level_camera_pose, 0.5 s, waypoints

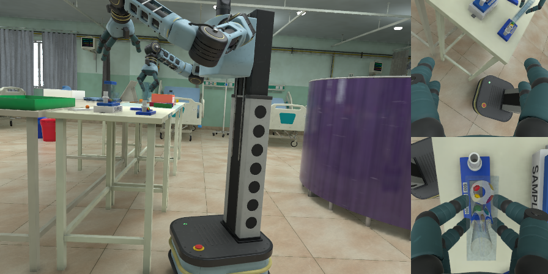R -304 -18 1593, -3 94 -33, -100 -2 3, 25, tips 19 -18 130, 19 23 131, -19 22 131, -19 -19 131. L -314 -141 1101, -22 64 73, 78 -33 53, 112, tips 19 66 131, 19 -66 131, -19 -66 131, -19 66 131. Base. Camera 896, 1 14 99, 100 -6 0
R424495648497594467400498503025t500500500i500500500m500500500r500500500 L422465525478564573578467553112t500500500i500500500m500500500r500500500 B500500500

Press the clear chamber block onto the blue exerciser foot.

R426500645499594466400498499010t500523489i500461478m500460477r500535480
